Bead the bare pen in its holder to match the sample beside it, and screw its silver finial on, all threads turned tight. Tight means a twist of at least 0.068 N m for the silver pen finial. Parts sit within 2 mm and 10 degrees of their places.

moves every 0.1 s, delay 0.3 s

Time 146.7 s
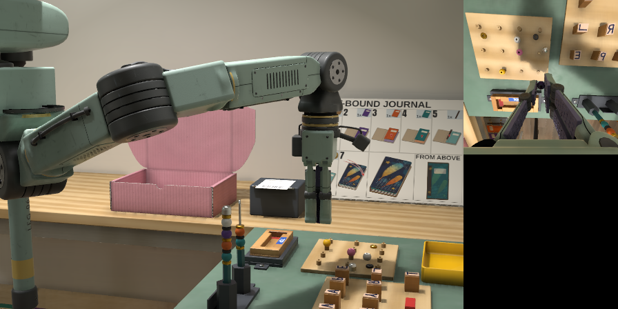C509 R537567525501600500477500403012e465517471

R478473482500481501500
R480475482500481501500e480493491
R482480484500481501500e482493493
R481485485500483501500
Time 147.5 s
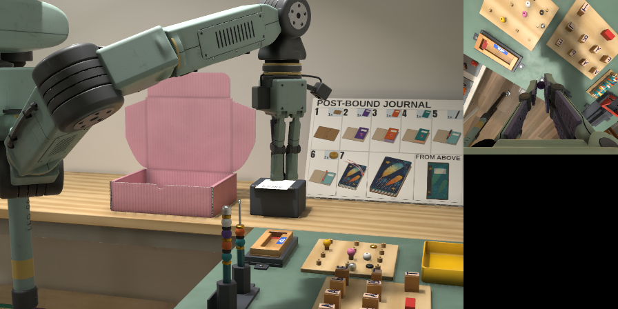C509 R519546511500600500532500405012e447511462

R478501481500485501500e476504489
R484504487500490501500e481502493
R489508491e485500496
R495508495e490499498
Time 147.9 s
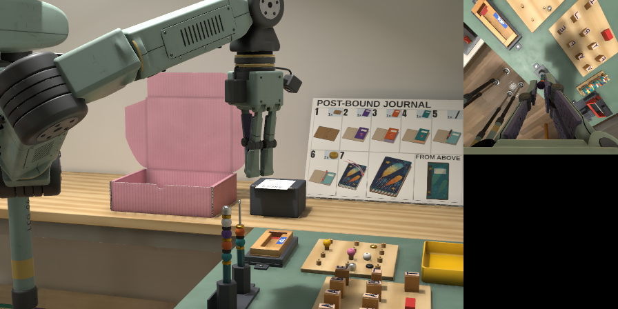C509 R507543501501600500554500416012e436515455

R498504498
hold
hold
hold
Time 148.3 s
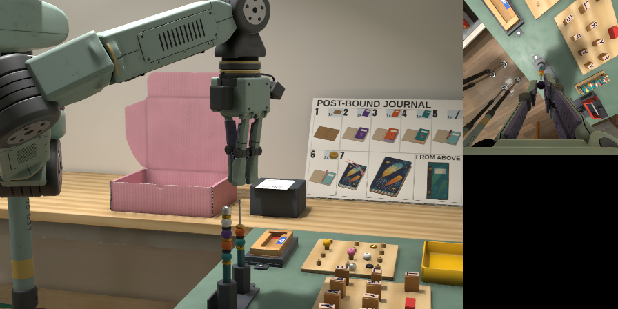C509 R502546497500600500561500421012e429515453

hold
R500501500
R500504499
R500505499
R500505500
R500505500
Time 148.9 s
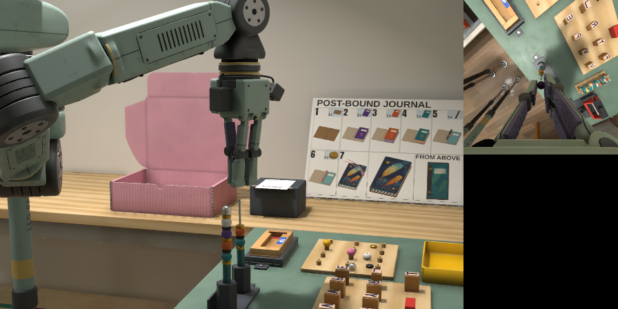C509 R502546497500600500561500421012e429515453

R500505500
R500505500
R500505500
R500505500
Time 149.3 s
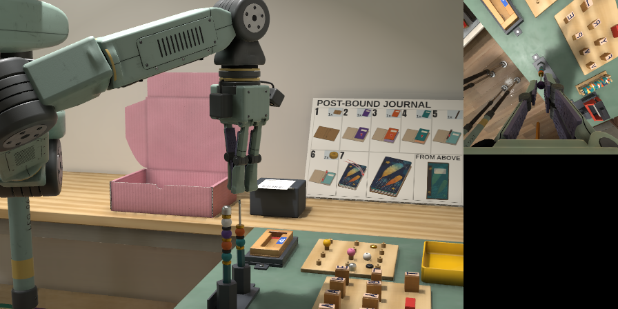C509 R502549497500600500561500421012e429516453

R500505500
R500505500
R500505500
R500504500
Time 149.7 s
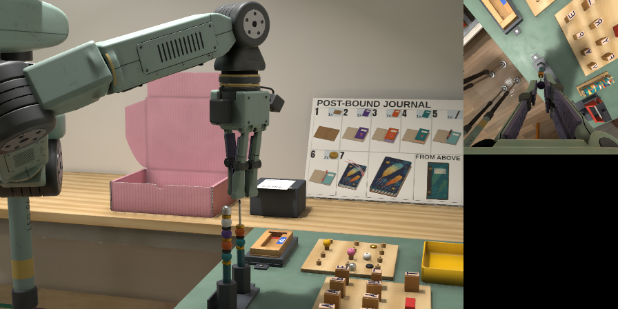C509 R502551497500600500561500421012e428517452

hold
hold
R500500500
hold
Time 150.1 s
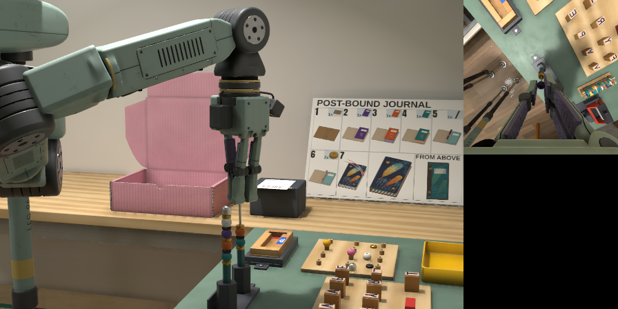C509 R502553497500600500561500421012e428518452

R500503500
R500509500
R500514500
R500517500
R499515500
R500512500
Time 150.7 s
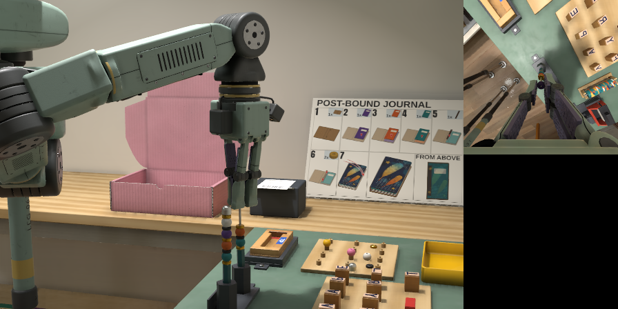C509 R502555497500600500561500421012e428519452

R500507500500500500510
R500502500500500500507
hold
hold
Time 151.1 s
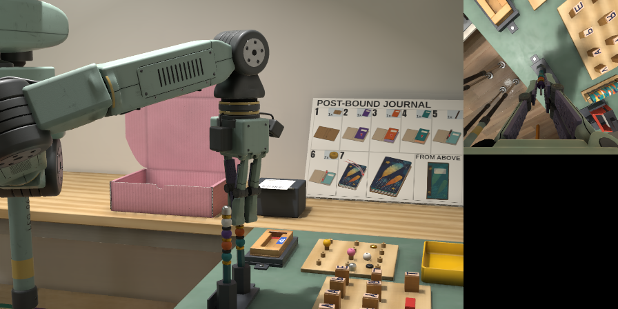C509 R502561496500600500561500421013e428522450

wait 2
R500491500
R500480500
R500470501
R502466501
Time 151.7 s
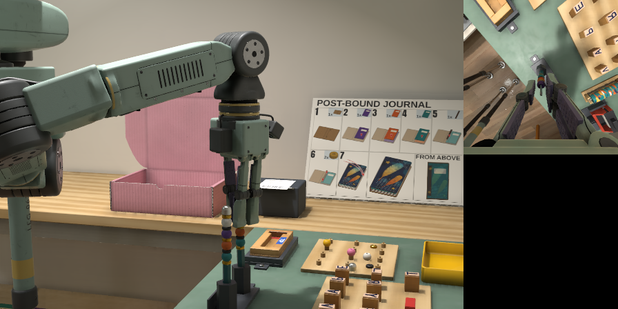C509 R502561496500600500561500421020e428522450

R506474503500502500500
R511487505500506500500
R516498506500511500500
R519505507500515500500
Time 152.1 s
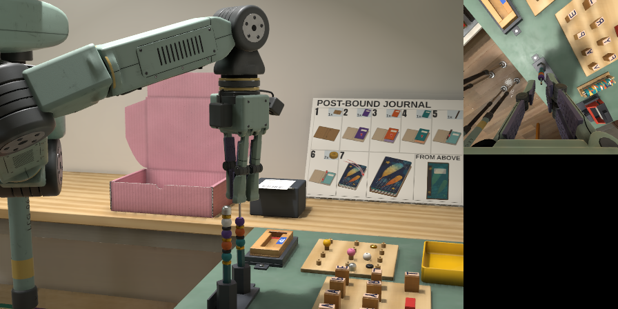C509 R502550497500600500561500421020e429517452

R522510509500518500500
R524512510500519500500
R526512511500519500500
R526512510499518499500
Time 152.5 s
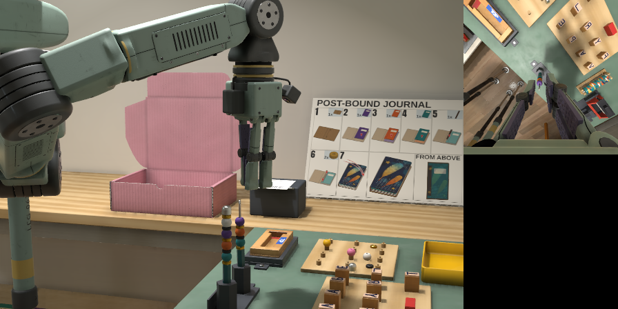C509 R509547499500600500548500412020e434513456

R526512511500518499500
R526512511500519499500
R525512510500518499500
R525512510500518499500
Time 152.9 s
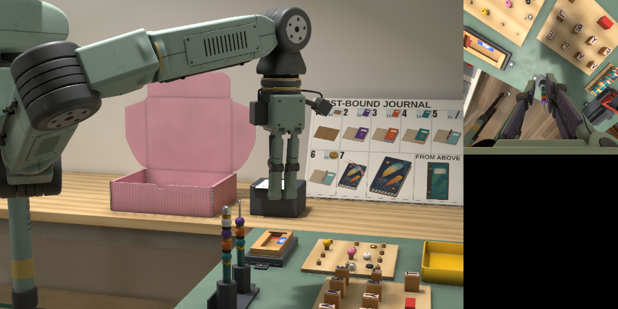C509 R520553503500600500522500402020e443510460

R526512511500519499500e526512510
R526512511500519500500e527517510
R526514511500519500500
R526513510499518499500
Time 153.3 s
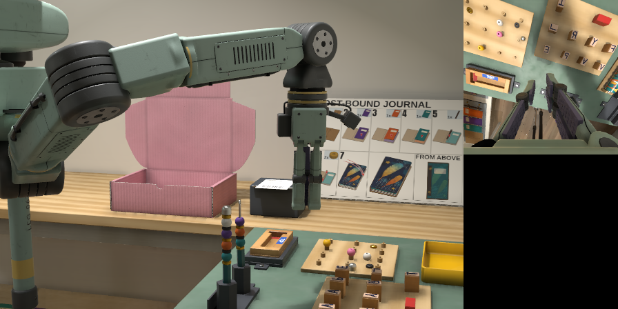C509 R530557507500600500498500400020e452510465

R525512511500518499500
R526512511500519499500
R526512510500519499500
R525512510500518499500
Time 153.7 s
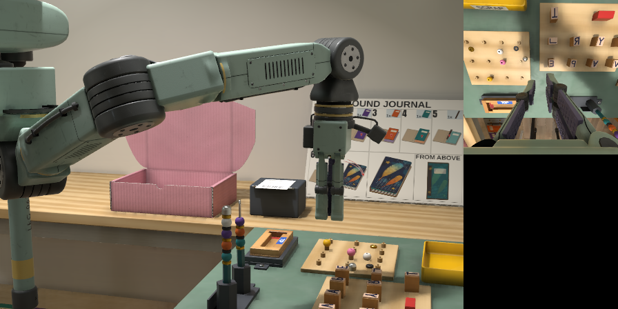C509 R542563512499600500467500406020e463515471

R520511509500517499500
R516509508500517499500
R513509507500516500500
R511512507500515500500
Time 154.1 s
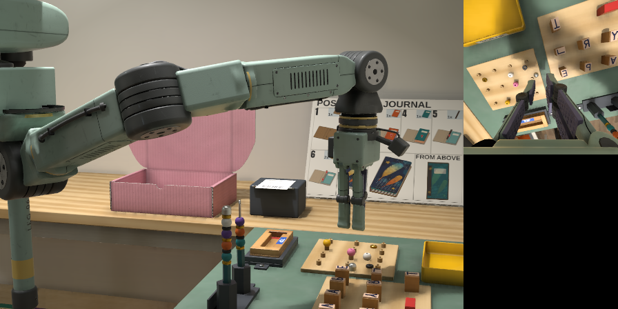C509 R552568516500600500444500417020e472517478

R509520509499515500500
R506525511499515499500
R502522510500513499500
R499515506500510499500
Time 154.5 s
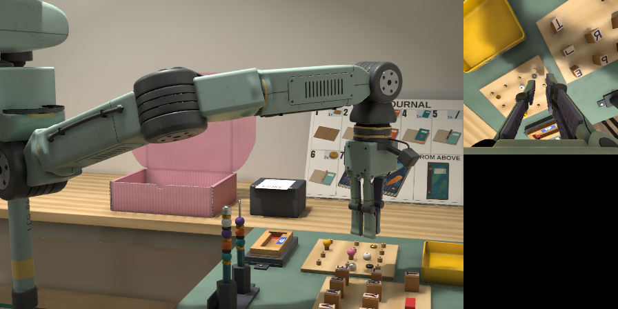C509 R560573520499600500424500435020e477519483

R499507502500505500500
hold
hold
hold
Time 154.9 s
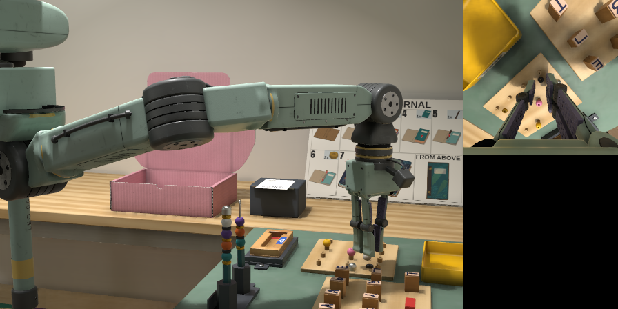C509 R561582523500600500413500451020e479522484

hold
R500502500500501500500
R500504500500503500500
R500505500500504500500
R500505500
R500506500
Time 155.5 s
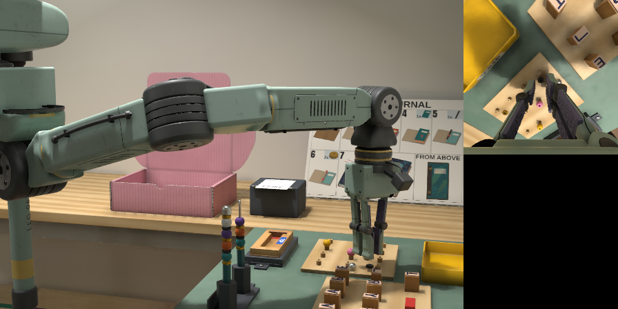C509 R561583523500600500412500453020e480522484

R500506500
R500506500
R500505500
R500505500
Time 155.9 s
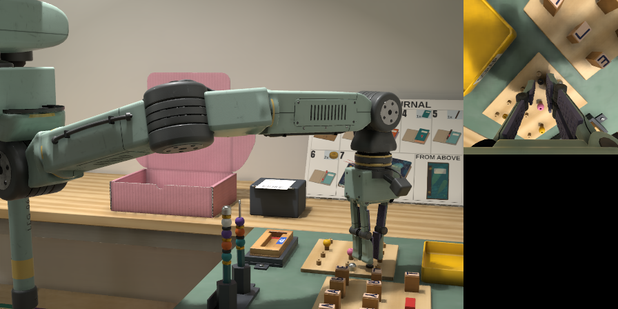C509 R561585524500600500410500456020e480523484

R500504500
R500503500
R500503500
hold
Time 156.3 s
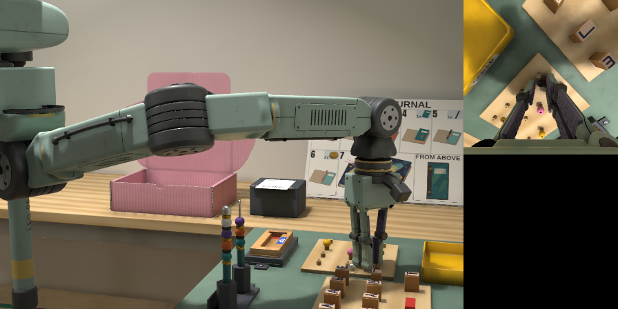C509 R561587524500600500410500456020e480524484

R500500500
hold
hold
hold
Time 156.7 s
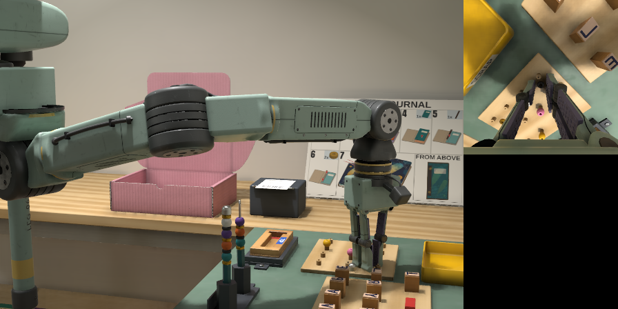C509 R561589523500600500410500456020e480525484

hold
hold
R500500500500500500488
hold
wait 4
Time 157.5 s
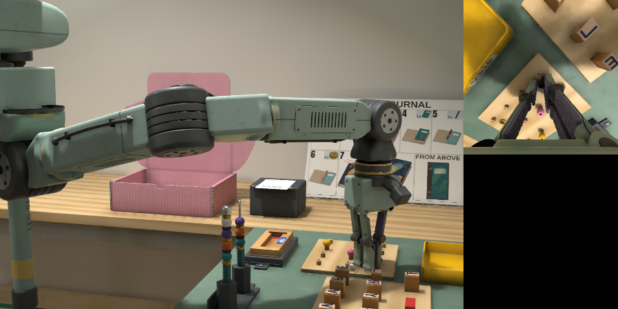C509 R561589523500600500410500456011e480525484

R500499500500500500497
R500491500500500500497
R500482500500500500497
R497477499500499500504
R494478497500497500500
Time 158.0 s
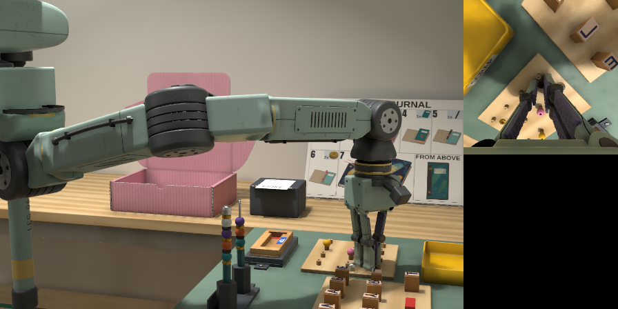C509 R561588523500600500410500456011e480525484

R490480495500491500500
R487483494500486500500
R484484493500482500500
R482483491500482501500
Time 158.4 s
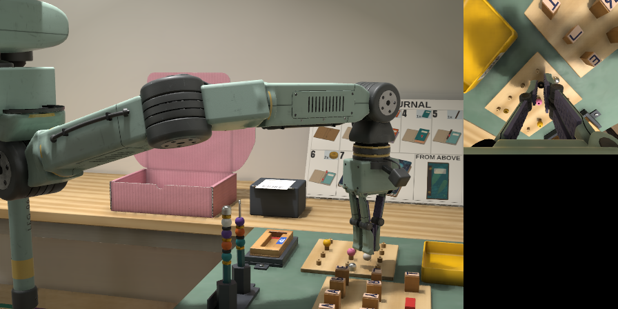C509 R560581523500600500411500455011e478521483

R480482490500481501500
R480482491500481501500
R480482491500481500500
R481482491500482500500
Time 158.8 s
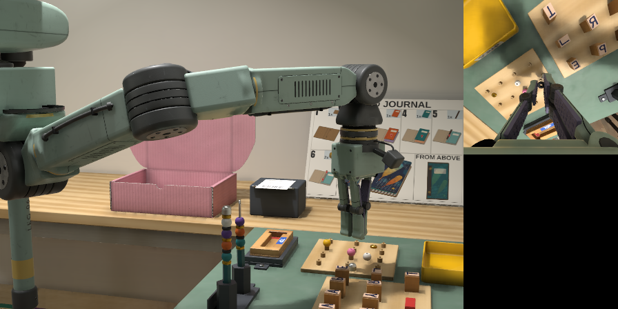C509 R554573521501600500423500436011e473517479

R480482490500481501500
R481482490500481501500
R481482490500481501500
R481482491500482501500
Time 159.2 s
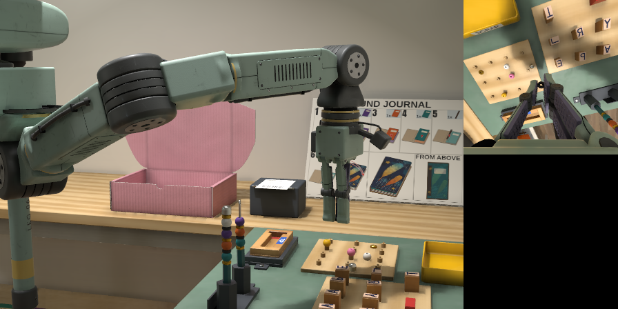C509 R544564516501600500446500416011e465514473

R480482491500482501500
R480482491500481500500
R481483491500481500500
R482484491500482501500
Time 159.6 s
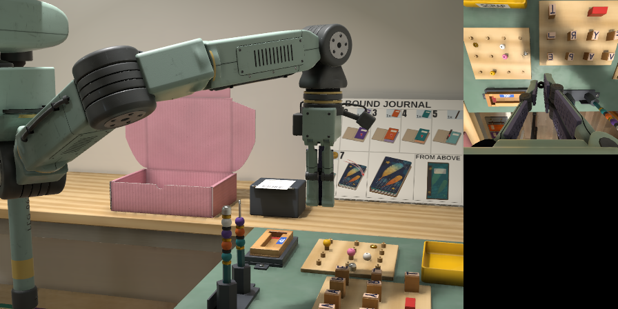C509 R536557512500600500472500404011e458511469

R483486492500482501500
R485489493500482501500
R483491492500483501500
R481492491500485500500
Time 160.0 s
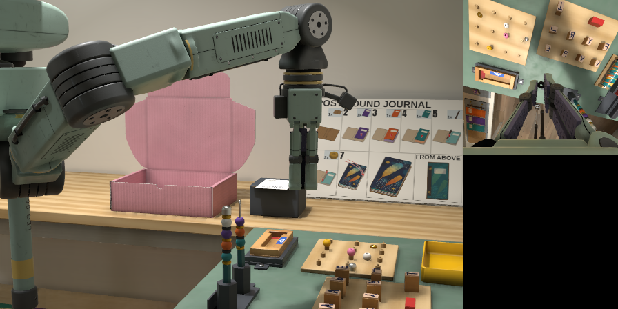C509 R529550509501600500496500400011e451510465

R477493489500485500500
R474495487500483501500
R474497487500482501500
R475499488500482501500e478505489
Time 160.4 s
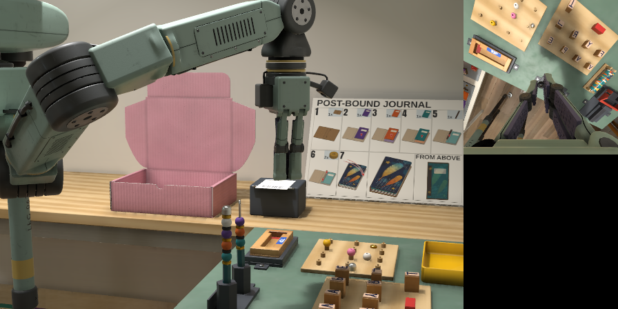C509 R520545505501600500525500403011e446511461

R478501489500483501500e477499492
R482502491500485501500e480499494
R487505493500491500500e486504494
R491508495
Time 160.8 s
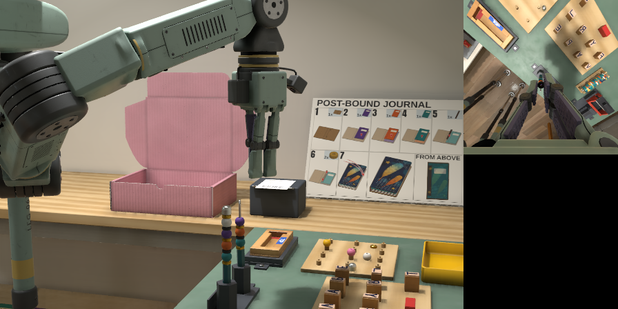C509 R510543501501600500546500411011e436514456

R496507497
R499503499500500501500
hold
hold
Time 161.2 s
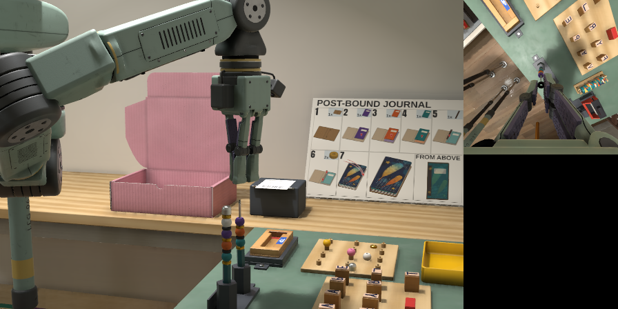C509 R503545497501600500561500421011e429515453

hold
R500501500
R500503500
R500505500
R500506500
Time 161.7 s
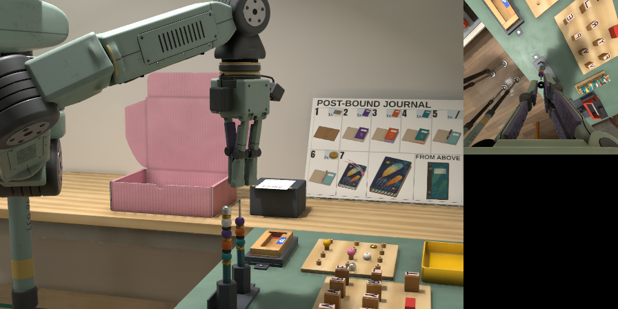C509 R502546497500600500561500421011e429515453

R500506500
R500505500
R500505500
R500505500
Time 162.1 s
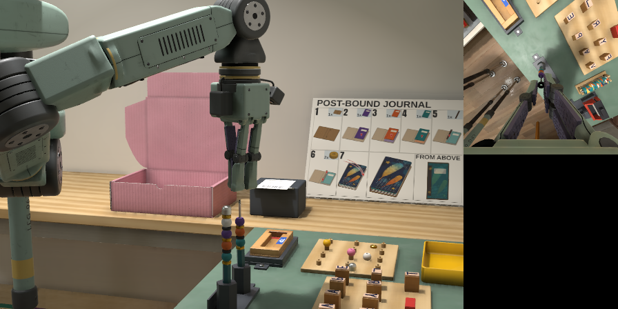C509 R502547497500600500561500421011e429516453

R500506500
R500506500
R500505500
R500505500
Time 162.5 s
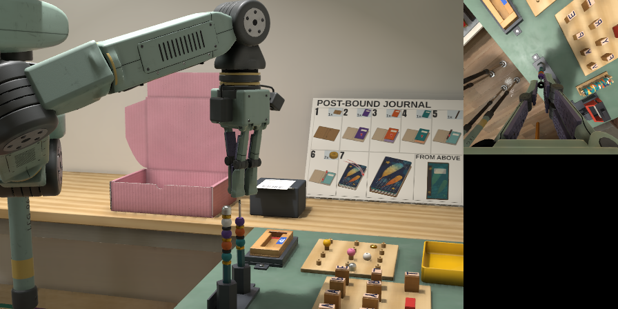C509 R502550497500600500561500421011e429517452

R500504500
hold
hold
R500500500
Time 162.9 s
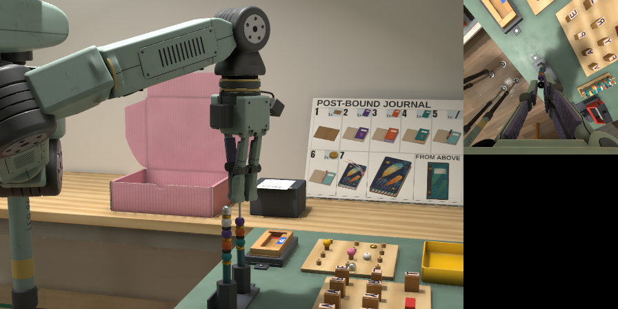C509 R502552497500600500561500421011e429519452

hold
R500503500
R500510500
R500514500
R500513500
R500508500500500500511
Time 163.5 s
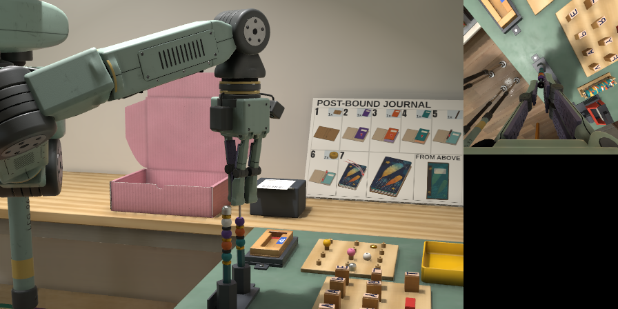C509 R502553497500600500561500421011e429519452

R500504500
hold
hold
hold
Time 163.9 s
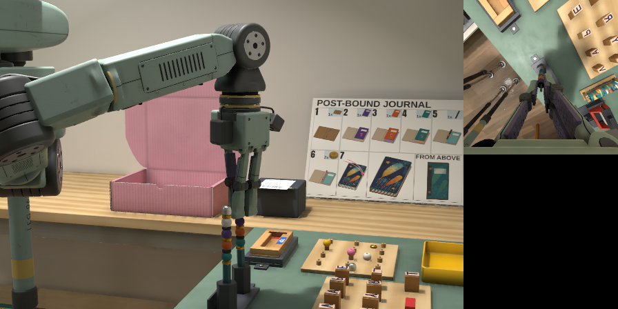C509 R502558497500600500561500421013e428521451

hold
R500490500
R500480500
R502472501
R505471503500501500500
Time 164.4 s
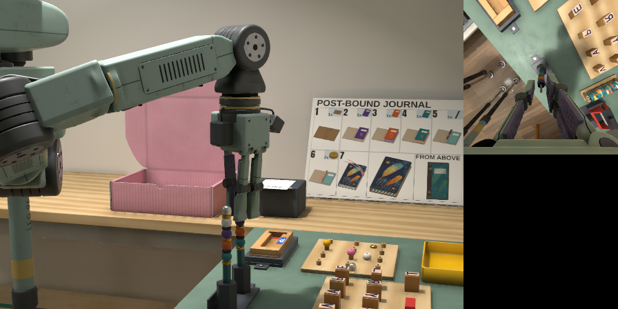C509 R502559497500600500561500421022e428522451

R510481506500504500500
R516495510500507500500
R525507514500510500500
R532513518500513500500
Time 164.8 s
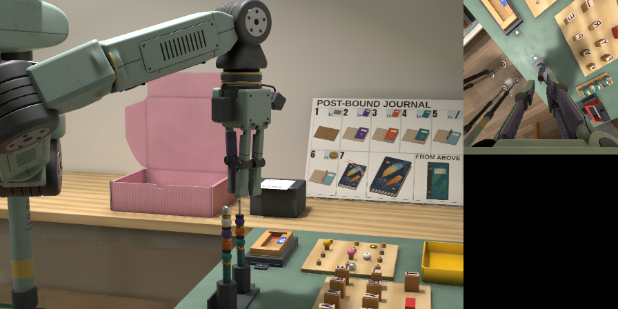C509 R503548497500600500561500421022e430516453

R538517522500515499500
R542519525500517499512
R543520525500517499500
R543520526500517499500
